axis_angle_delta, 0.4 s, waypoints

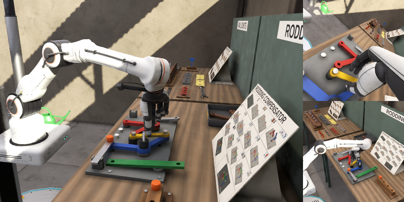R 659 -96 929, 1 0 -100, -12 99 0, 35, tips 21 38 177, 33 94 178, 9 95 178, -14 57 94, -31 55 85. Base. Camera 794 -997 1341, -13 94 -31, 99 14 2

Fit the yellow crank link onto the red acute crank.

position: 0.1 0.0 -2.1; rotation: -0.10 0.12 -0.99 0.5; gripper: 1.9; thumb: 0.0 0.9 0.0; index: 0.0 -0.9 0.0; middle: 0.0 -0.8 0.0; ring: 0.0 0.0 0.0; little: 0.0 0.0 0.0
base: 0.0 0.0 0.0
